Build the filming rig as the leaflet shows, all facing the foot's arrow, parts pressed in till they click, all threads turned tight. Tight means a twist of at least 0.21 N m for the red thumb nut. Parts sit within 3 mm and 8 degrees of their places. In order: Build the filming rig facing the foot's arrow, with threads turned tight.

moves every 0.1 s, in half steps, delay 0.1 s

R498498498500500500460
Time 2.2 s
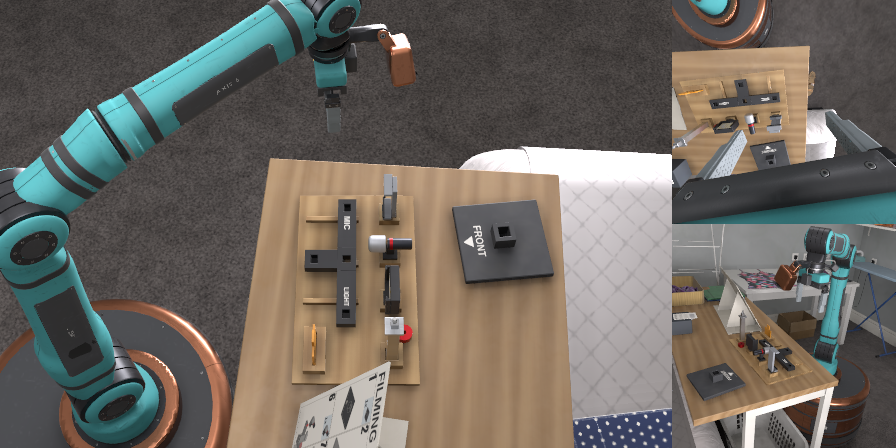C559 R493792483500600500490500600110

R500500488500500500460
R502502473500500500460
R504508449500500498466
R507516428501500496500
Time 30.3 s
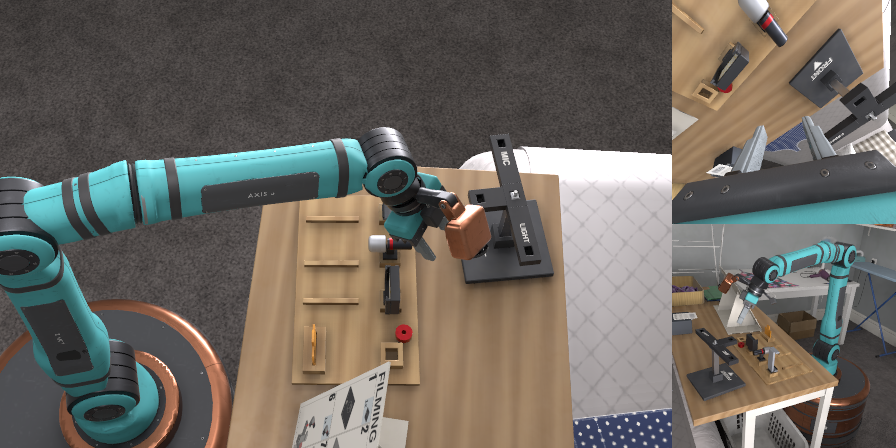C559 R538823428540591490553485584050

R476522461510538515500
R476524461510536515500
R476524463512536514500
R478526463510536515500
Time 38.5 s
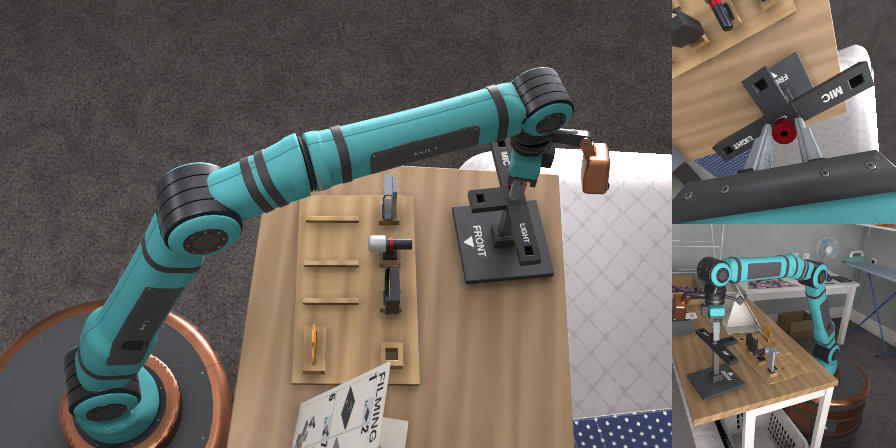C559 R575821456500600499521500598031

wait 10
R497496496
hold
hold
hold
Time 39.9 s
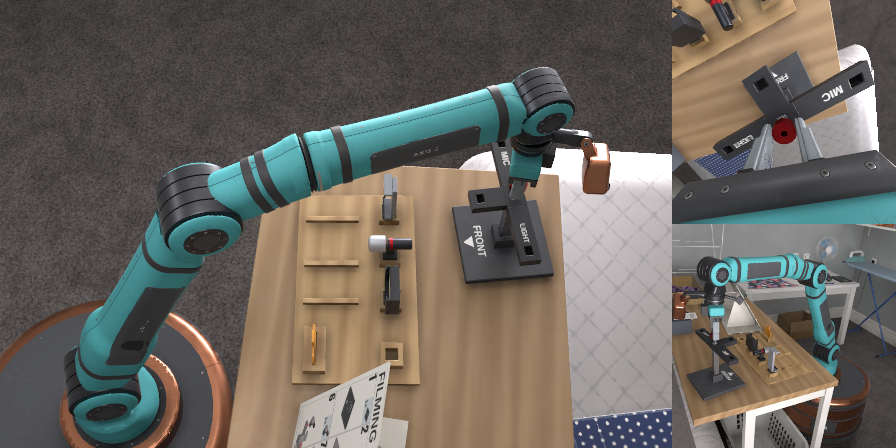C559 R575821456500600499521500598031

R498500498
hold
R498504498
R498504498
R498506498
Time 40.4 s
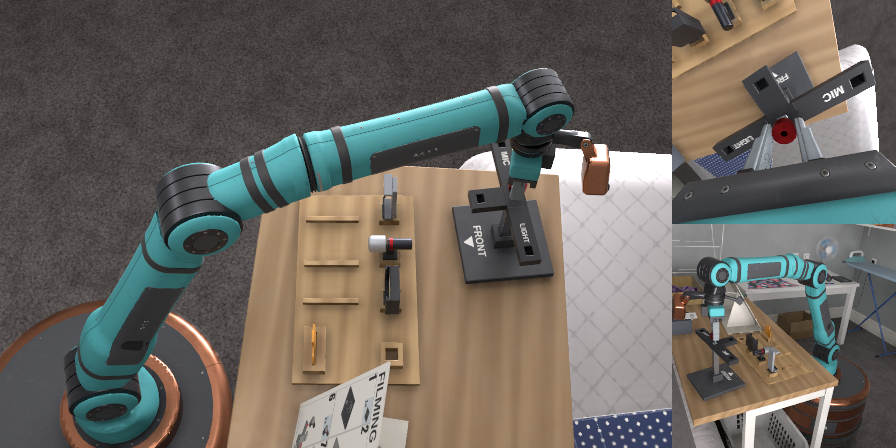C559 R575821456500600499521500598031

R498506498
R498508498
R498508498
R498508498
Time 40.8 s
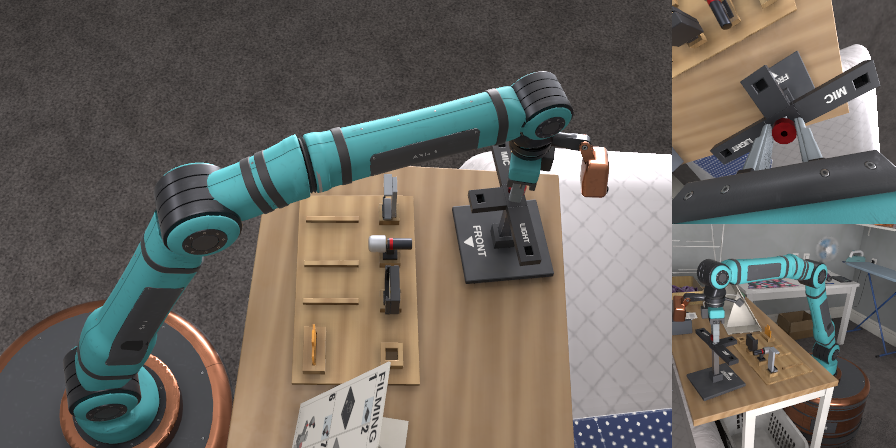C559 R575823456501600499521500598031

R498506498502508500500
R498504498502546500500
R500500498500588498500
R500500498500618500500
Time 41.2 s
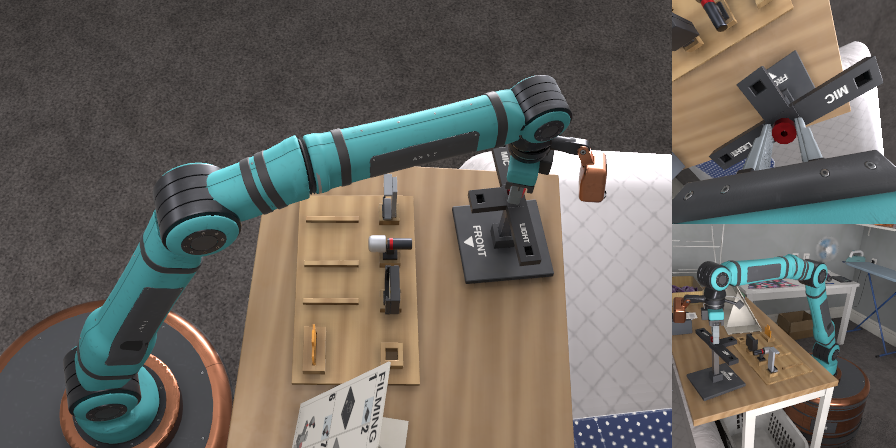C559 R575825456501600500530500595031

R500500498500626500500
R500500498500628498500
R497500496500628498500
R497500496500628498500
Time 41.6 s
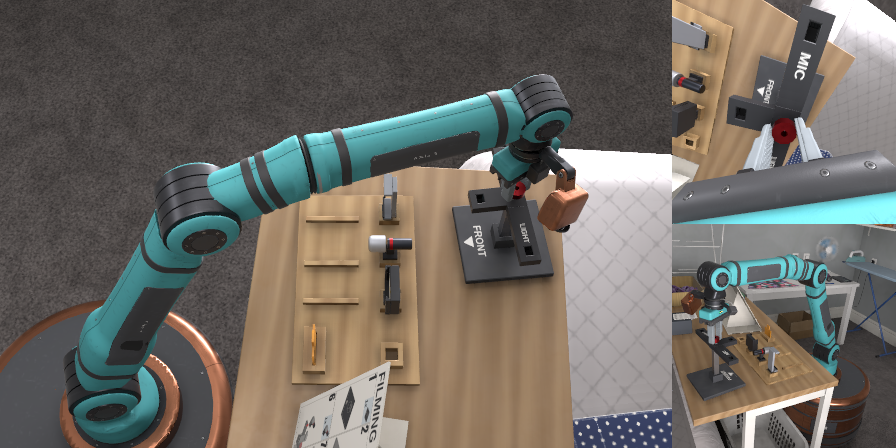C559 R575825456500600500588500547031

R497500496500628500500
R497500496500628500500
R497500496502628500500
R497500496502628500500
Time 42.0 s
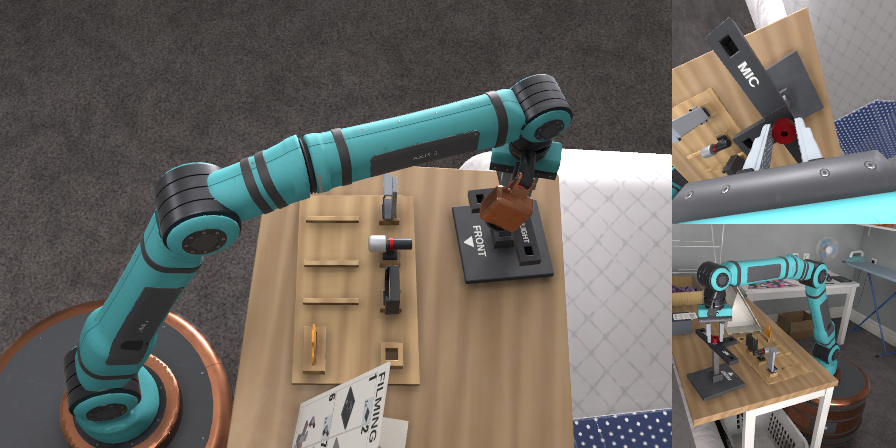C559 R575825456501600500595499468031

R495500497500622500500
R495500497500584500500
R495500497500532500510
R495500497500466500509
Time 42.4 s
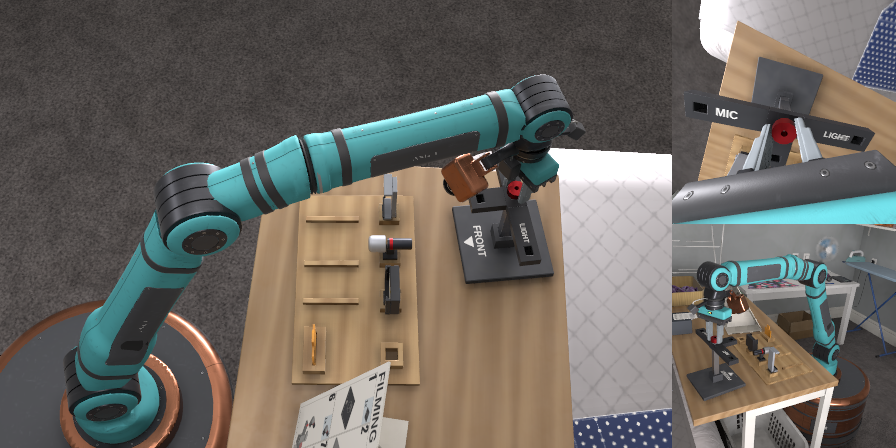C559 R575825456501600500549499413031

R495500497498416500500
R498496498498386500500
R498496500498378500500
R498496498500376500500
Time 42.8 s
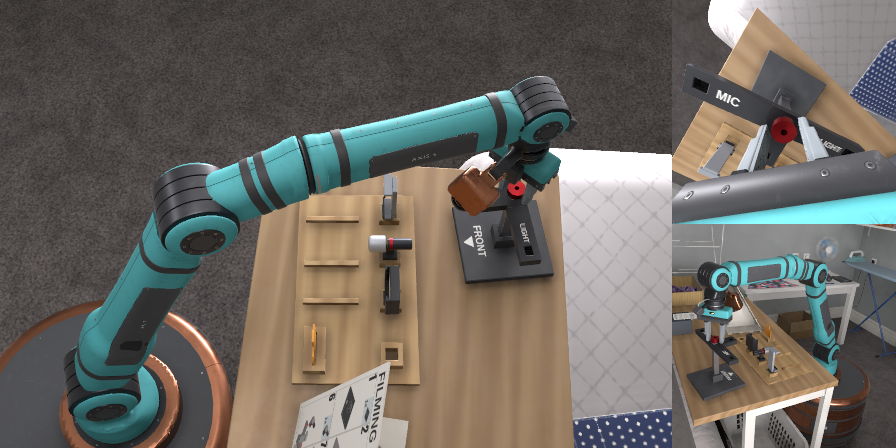C559 R575825456501600500579499438040

R498496498500376500500
R498496498500378500500
R498496500498378500500
R498496498498378500500
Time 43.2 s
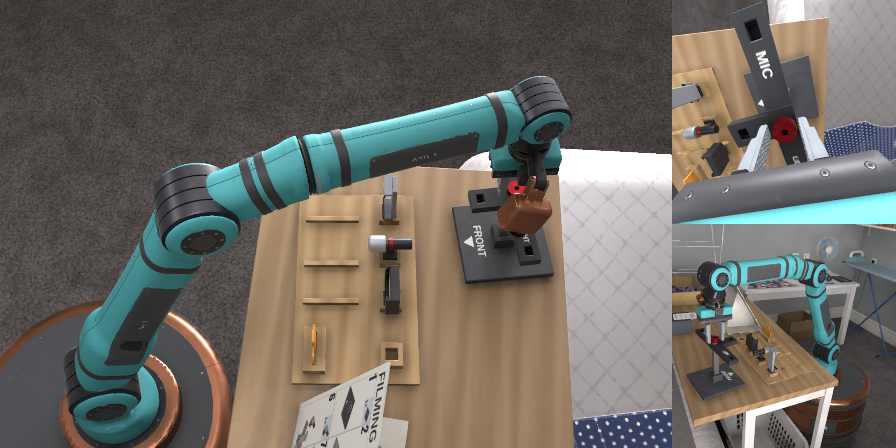C559 R575825456501600500599499513040

R498496498500376500500
R498496498500376500500
R498498498500378500500
R498498498500378500500
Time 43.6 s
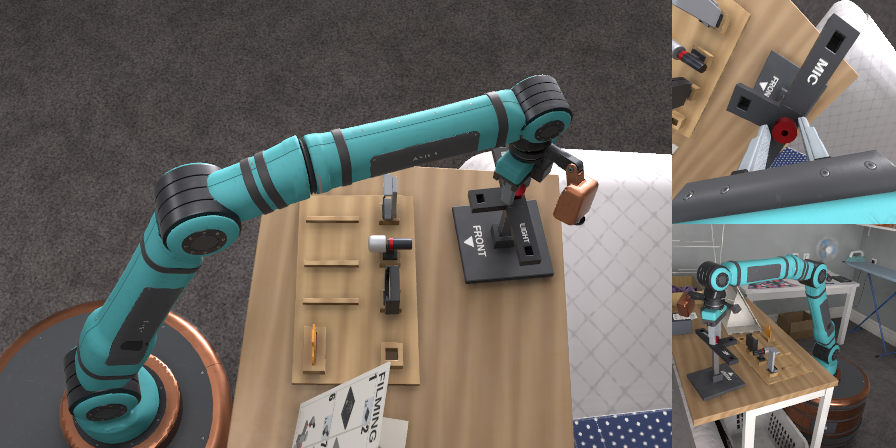C559 R575825456500600500560500580040

R500498498500378500500
R500496498500378500500
R498496498500378500500
R498498498500376500500
